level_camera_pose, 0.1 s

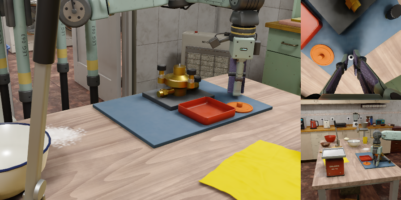R 244 337 969, 0 100 1, 9 0 100, 14. Camera 371, 1 36 93, 100 -2 0
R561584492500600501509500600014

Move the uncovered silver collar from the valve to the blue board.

R561585492500600500508500600009
